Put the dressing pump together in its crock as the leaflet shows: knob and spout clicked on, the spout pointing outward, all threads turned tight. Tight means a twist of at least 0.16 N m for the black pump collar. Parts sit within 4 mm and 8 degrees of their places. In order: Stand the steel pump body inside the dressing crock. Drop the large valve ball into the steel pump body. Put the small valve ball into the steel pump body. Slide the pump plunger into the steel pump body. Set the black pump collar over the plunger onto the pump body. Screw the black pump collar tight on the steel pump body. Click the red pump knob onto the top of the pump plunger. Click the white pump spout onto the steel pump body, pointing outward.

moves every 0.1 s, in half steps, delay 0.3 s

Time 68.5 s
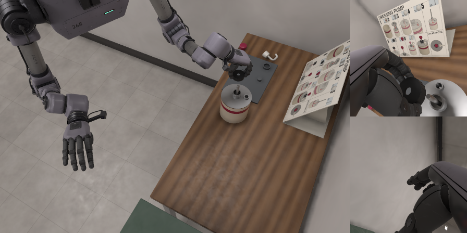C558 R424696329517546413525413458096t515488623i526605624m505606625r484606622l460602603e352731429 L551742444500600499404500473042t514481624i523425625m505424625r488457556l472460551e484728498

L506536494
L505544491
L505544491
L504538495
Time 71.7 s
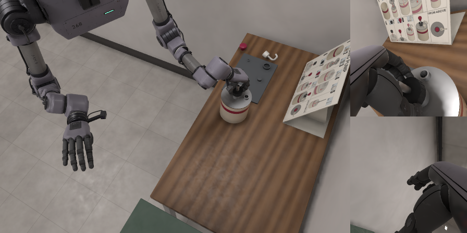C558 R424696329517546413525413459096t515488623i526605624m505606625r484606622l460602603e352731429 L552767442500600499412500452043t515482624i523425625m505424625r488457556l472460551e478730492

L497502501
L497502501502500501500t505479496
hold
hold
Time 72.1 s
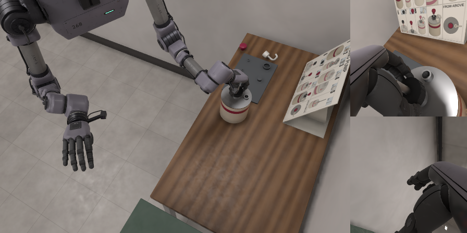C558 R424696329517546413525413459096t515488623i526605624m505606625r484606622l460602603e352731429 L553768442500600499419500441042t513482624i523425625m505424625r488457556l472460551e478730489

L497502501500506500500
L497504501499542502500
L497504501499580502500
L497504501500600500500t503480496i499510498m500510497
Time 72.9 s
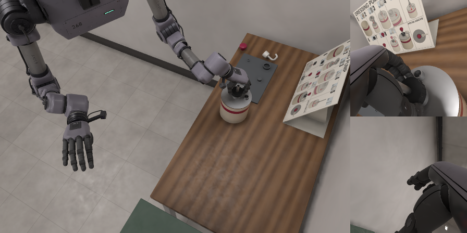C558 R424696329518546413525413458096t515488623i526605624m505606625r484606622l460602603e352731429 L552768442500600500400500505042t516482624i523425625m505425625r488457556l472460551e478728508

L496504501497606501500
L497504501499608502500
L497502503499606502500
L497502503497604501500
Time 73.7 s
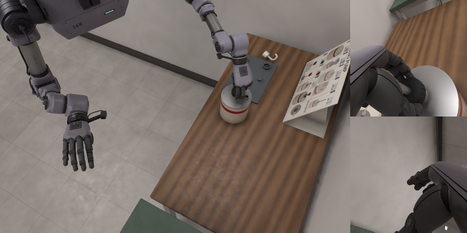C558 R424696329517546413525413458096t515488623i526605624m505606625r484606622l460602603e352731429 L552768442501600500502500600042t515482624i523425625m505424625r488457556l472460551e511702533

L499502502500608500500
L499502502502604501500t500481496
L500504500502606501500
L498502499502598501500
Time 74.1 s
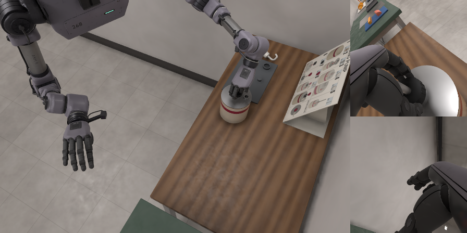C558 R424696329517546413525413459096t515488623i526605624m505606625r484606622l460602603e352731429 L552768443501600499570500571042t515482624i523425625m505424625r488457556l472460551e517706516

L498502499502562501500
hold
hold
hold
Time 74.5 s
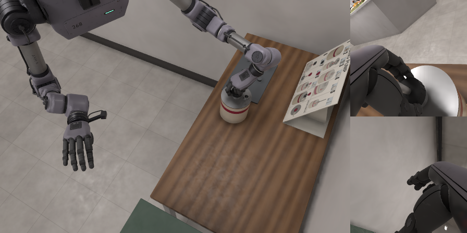C558 R424696329517546413525413459096t515488623i526605624m505606625r484606622l460602603e352731429 L552768443500600499599500515042t514482624i523426625m505425625r488457556l472460551e516711495

hold
hold
L498500499t502486498i500506499m500506499
L498498499t500496500i500502500m500502500
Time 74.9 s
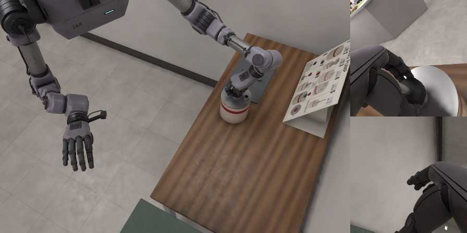C558 R424696329517546413525413458096t515488623i526605624m505606625r484606622l460602603e352731429 L552768443500600499599500514043t514483624i523426625m505424625r488457556l472460551e516711493

L498498499t500501500i500499500m500499500
L498498499500494500500
L498500499500458500500i500499500m500499500
L500500500500420500500t500499500i500498500m500499500
L499500504500402500500t500502500i500496500m500496500
L498498499497398501500t501505500i501493500m500494500r500501503l500501503
L499498497497398501500t501504500i500495500m500494500r500502506l501502505
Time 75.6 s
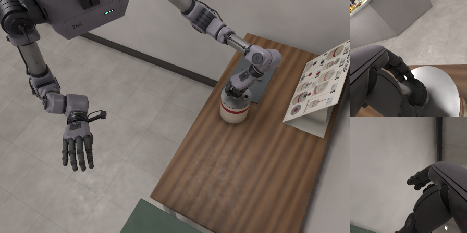C558 R424696328518546413525413459096t515488623i526605624m505606625r484606622l460602603e352731429 L552768442501600500594500534047t514485624i523424626m505423625r488457556l472460551e517710503

L499500497497396501500m500498500r500503507l501502506
L498500499498398499500r500502506
L499500497496398499500r500501504l500501503
L499498496496398499500
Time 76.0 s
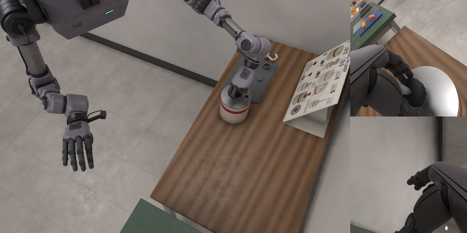C558 R424696329518546413525413458096t515488623i526605624m505606625r484606622l460602603e352731429 L552768443500600501547499588057t515489625i524418626m505417625r488459560l473461555e516702526

L497498495496396499500
L499498496499396497500l500500501
L501500496501396498500
L501500496501396498500
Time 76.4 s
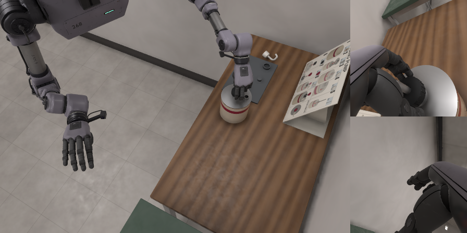C558 R424696329518546413525413458096t515488623i526605624m505606625r484606622l460602603e352731429 L552768442499600500475499597057t515489625i524418626m505418625r489460565l473463559e504706535

L501500496501396498500
L503500499501396498500
L503498499503398499500
L503498499503396499500
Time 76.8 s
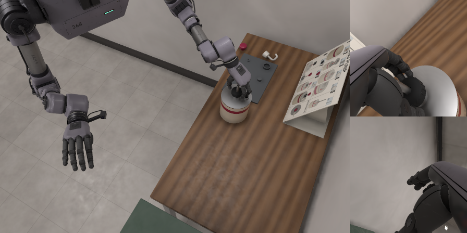C558 R424696329517546413525413458096t515488623i526605624m505606625r484606622l460602603e352731429 L552768442499600499415499553057t515489625i524418626m505418625r489460566l473463560e485723522

L503498499503396499500
L503500499503396499500
L503498499503398499500
L503498499502396501500
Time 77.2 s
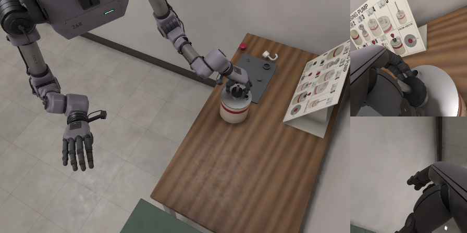C558 R424696329517546413525413459096t515488623i526605624m505606625r484606622l460602603e352731429 L552768442499600498402499482057t515489625i524418626m505418625r489460566l473463560e477730499

L502498501504404501500
L500498500504436501500
L500498500
hold
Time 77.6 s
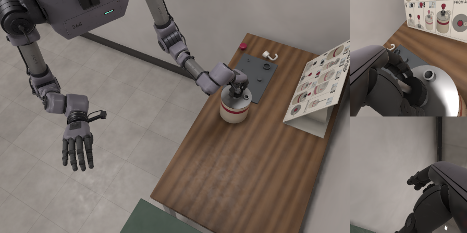C558 R424696329517546413525413459096t515488623i526605624m505606625r484606622l460602603e352731429 L553768442500600498440499420057t515489625i524418626m505418625r489460566l473463560e483728481

hold
L501498498500500500500t500498500i500502500m500502500
L500500500t500495500i500505500m500505500
L500502500m500505500
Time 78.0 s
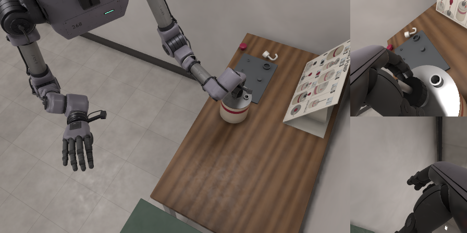C558 R424696329517546413525413458096t515488623i526605624m505606625r484606622l460602603e352731429 L552768442500600500456500410057t515489625i524418626m505418625r489460566l473463560e485727478

Lt500495500i500505500m500505500
L500500500500506500500t500496500i500505500m500505500
L500500500500542500500t500496500i500505500m500505500
L500504500500580500500i500502499m500502499
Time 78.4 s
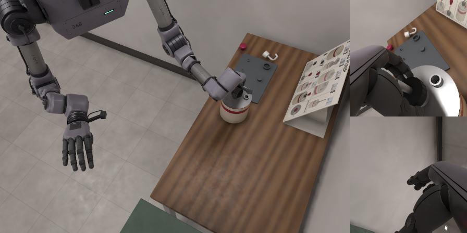C558 R424696329517546413525413458096t515488623i526605624m505606625r484606622l460602603e352731429 L553768442500600499456500410048t515485625i523422626m505422625r489460566l473463560e485727478

L498506499500598500500t501489498i500505499m500504498r500500498l500500498
L498506499498602499500t502482497i499508499m500507498r500500497
L498504499498604499500t501481496i499509499m500508498l500500497
L498504499498602499500t502481496i499511498m500510498r500500497
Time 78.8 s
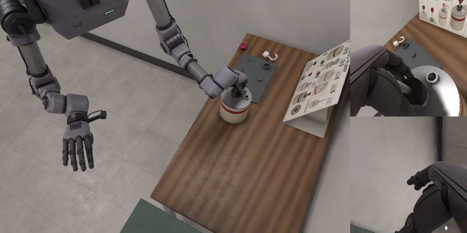C558 R424696329518546413525413458096t515488623i526605624m505606625r484606622l460602603e352731429 L553769442500600500426500433045t515484625i523424625m505425625r489460566l473463559e479730488

L498504499498604499500r500500497l500500498
L497504501498602499500l500500498
L496504501498602499500m500509498r500499497l500500498
L496504501497602501500
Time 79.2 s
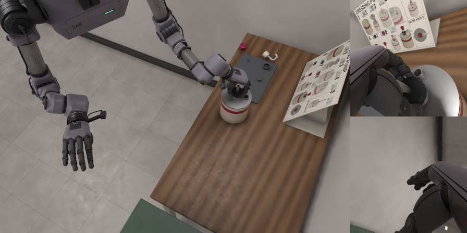C558 R424696329518546413525413458096t515488623i526605624m505606625r484606622l460602603e352731429 L552769442500600500400500502042t515482624i523425625m505425625r489460562l473463556e479728510

L496504501499602502500r500499497l500499498
L497506503499602502500
L497506503499602502500
L497506503499602504500r500499499l500499498
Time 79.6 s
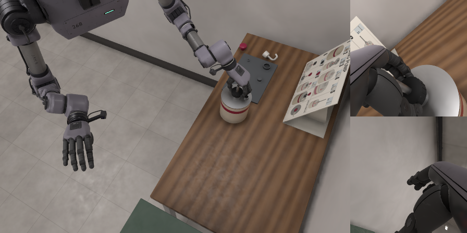C558 R424696329518546413525413458096t515488623i526605624m505606625r484606622l460602603e352731429 L552769442501600500428501570042t514482624i523425625m505425625r488459558l473463554e493716530

L499504504501602503500
L498504506501602503500
L498504506501604503500
L499504504501604504500
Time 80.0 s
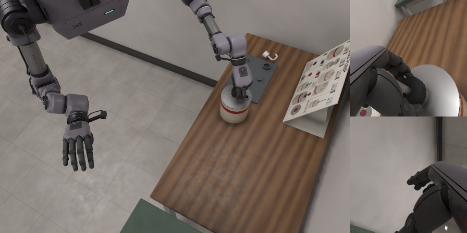C558 R424696329518546413525413459096t515488623i526605624m505606625r484606622l460602603e352731429 L552769442501600500494500600042t515482624i523425625m505426625r488458556l473461552e511703532

L499504504501604503500
L499506504501604503500
L499506504502602501500
L501504504504596501500
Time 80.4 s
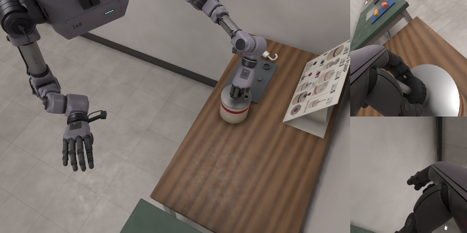C558 R424696329517546413525413459096t515488623i526605624m505606625r484606622l460602603e352731429 L552769442501600499564500577042t515482624i523425625m505425625r488458556l472461551e517707515

L499502504504560501500
L499502504504524501500
hold
hold
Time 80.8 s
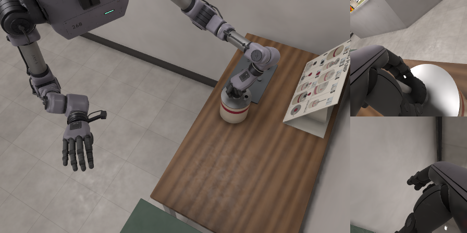C558 R424696328517546413525413459096t515488623i526605624m505606625r484606622l460602603e352731429 L552769442500600498598500518042t515482624i523425625m505426625r488458556l472461551e516711494

L499500504t501486498i499508499m500507499r500499500l500499500
L499496504t500495500i500503500m500502500r500499500
Lt500501500i500499500m500499500r500501500l500501500
L499498504502492501500r500501500l500501500
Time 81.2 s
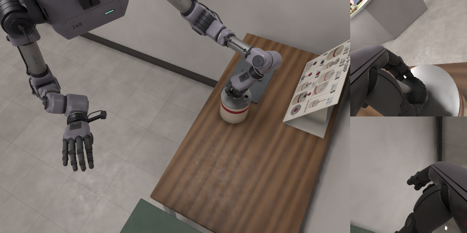C558 R424696329517546413525413459096t515488623i526605624m505606625r484606622l460602603e352731429 L552769442500600499599500513043t515483624i523425625m505426625r488458556l472461551e516711493

L501498503502458501500i500499500
L499500502500420500500t501500500i500499500m500499500
L499500504500400500500t501502500i500497500m500497500
L497498501499396502500t500504500i501494500m500494500r500501503l500501502
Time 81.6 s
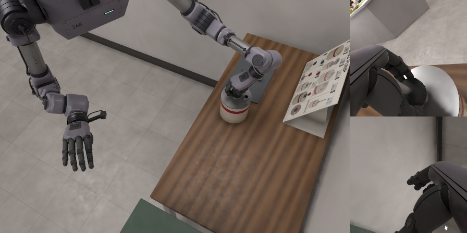C558 R424696328518546413525413459096t515488623i526605624m505606625r484606622l460602603e352731429 L552769442500600500597500525047t514485624i523424625m505424625r488458556l473461551e516711497

L501498498497396501500i500495500m500494499r500501505l500501505
L499500497498396499500t500502500m500497500r500501507
L498500499498396499500r500501506l500501505
L497500497496398501500r500501504l500500504
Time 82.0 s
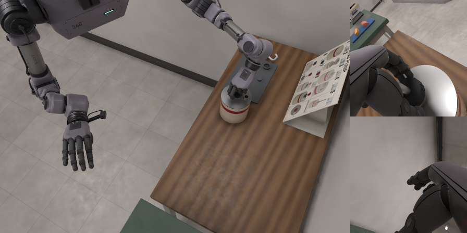C558 R424696329518546413525413458096t515488623i526605624m505606625r484606622l460602603e352731429 L552769443500600501555499583055t515488624i524419625m505418625r488459559l473462553e516705521

L499498496496398499500r500500503
L497498495496396499500
L497500495498396499500
L501500498498398499500
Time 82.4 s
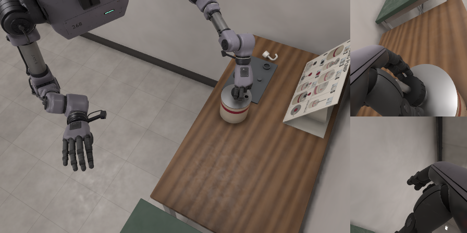C558 R424696329518546413525413458096t515488623i526605624m505606625r484606622l460602603e352731429 L552769443500600501484499599056t515489624i524418625m505417625r489460565l473462559e508704534

L503500497501396498500
L503500499501396498500
L501500496501396498500
L501500498503396499500
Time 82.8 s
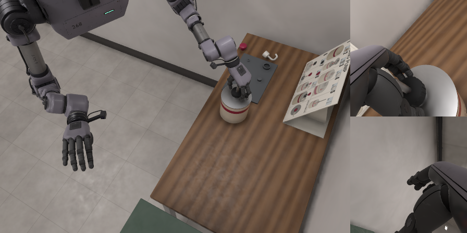C558 R424696329517546413525413458096t515488623i526605624m505606625r484606622l460602603e352731429 L552769442499600499421500562056t515489624i524418625m505417625r489460566l473462559e489719527

L501500498503398499500
L503500499503394499500
L503500499502394501500
L503498499502396501500
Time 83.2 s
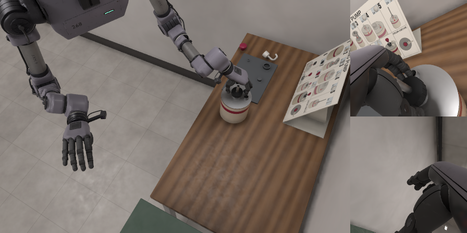C558 R424696329517546413525413459096t515488623i526605624m505606625r484606622l460602603e352731429 L552769442500600499400499492056t515489624i524418625m505417625r489460566l473462559e477729505

L503498499502396501500
L500498500502402501500
L500498500502438501500
hold
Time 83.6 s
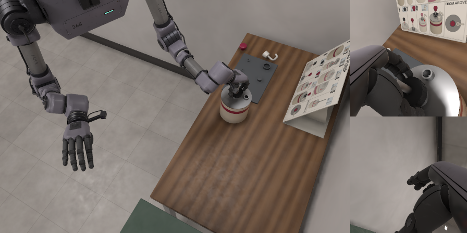C558 R424696329517546413525413459096t515488623i526605624m505606625r484606622l460602603e352731429 L553769442500600498433499426056t515489624i524418625m505417625r489460566l473462559e481729484

hold
hold
Lt500498500i500502500m500502500
L501500498t500495500i500505500m500505500
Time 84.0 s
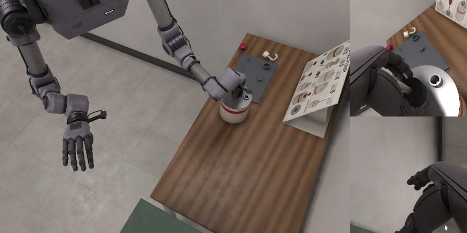C558 R424696329517546413525413458096t515488623i526605624m505606625r484606622l460602603e352731429 L553769442500600499456499410056t515489624i524418625m505417625r489460566l473462559e485727479

L499502497t500495500m500505500
Lt500495500i500505500m500505500
L500502500500506500500t500496500i500505500m500505500
L500502500500540500500t500496500i500499500m500501500
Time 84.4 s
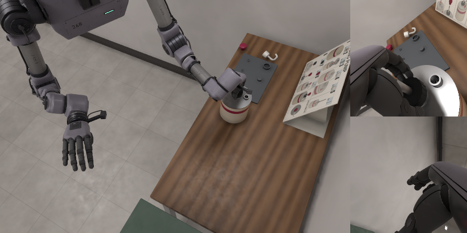C558 R424696329517546413525413458096t515488623i526605624m505606625r484606622l460602603e352731429 L553769442500600499456499410049t515485624i523422625m505421625r489460566l473462559e485727478

L499502497500578500500i500501500m500502500
L496504499500598500500t501489498i500505499m500505498r500500498l500500498
L498504499501604498500t501484497i499510499m500509497r500500497
L498504499499604497500t501483496m500510497l500500497
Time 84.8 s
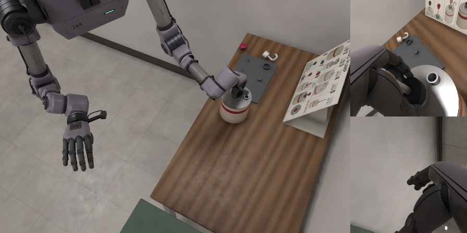C558 R424696329518546413525413458096t515488623i526605624m505606625r484606622l460602603e352731429 L553769442500600499433499426046t515483624i523422625m505423626r489460566l473462559e481729484

L498504499498602499500t501482497i499510499m500511498r500500497
L497504501498602499500r500500497l500500498
L497504501498602499500t502482497m500510498l500500498
L497504501499602502500r500500497l500500498
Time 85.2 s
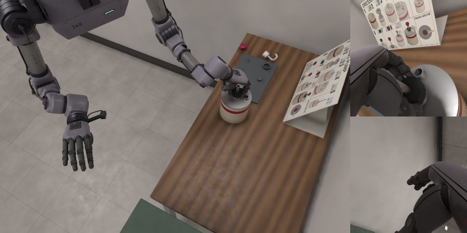C558 R424696329518546413525413458096t515488623i526605624m505606625r484606622l460602603e352731429 L552769442500600500400500492043t514481624i523424625m505424625r489460563l473462556e477729504

L497504501499602502500
L497504501497604501500r500499497l500499498
L497504501497604501500
L497504501499602502500
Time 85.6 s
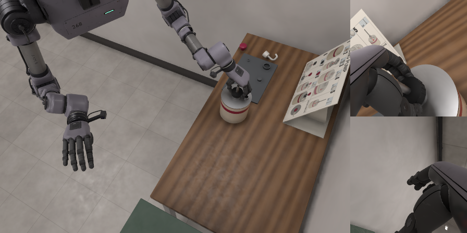C558 R424696329518546413525413458096t515488623i526605624m505606625r484606622l460602603e352731429 L552770442500600501422500562043t515482624i523425625m505424625r489460559l473462554e488720525

L497504503499602502500r500499498l500499498
L499504504499600502500
L499504504499602502500
L499502502499604502500
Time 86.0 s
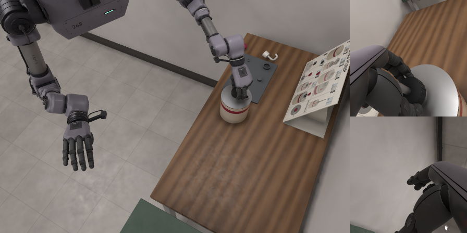C558 R424696329518546413525413458096t515488623i526605624m505606625r484606622l460602603e352731429 L552770442501600500485500599043t514482624i523425625m505424625r488458557l473461552e507705533

L499502502501602503500
L499504502501602503500
L499504502501602503500
L499502502502604501500
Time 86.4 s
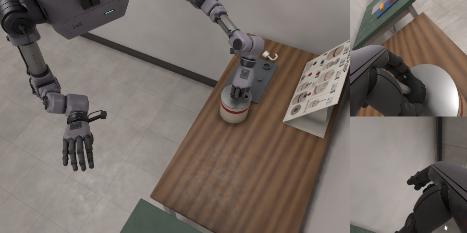C558 R424696329517546413525413459096t515488623i526605624m505606625r484606622l460602603e352731429 L552770442502600499556500583043t515482624i523425626m505424625r488458556l472460551e516705521

L499502502502598501500
L500502500504562501500
L498502499504526501500
hold
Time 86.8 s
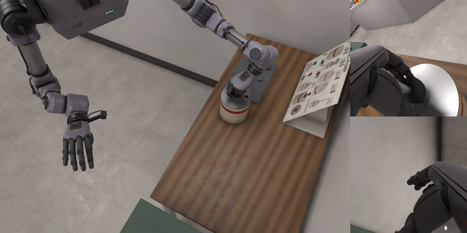C558 R424696329517546413525413459096t515488623i526605624m505606625r484606622l460602603e352731429 L552770442501600498597500525043t515482624i523425626m505424625r488458556l472460551e516711497

hold
L497498501t500486498i500507499m500507499r500499500
L497494501t500495500i500502500m500502500r500499500
Lt500500499i500499500m500499500r500501500
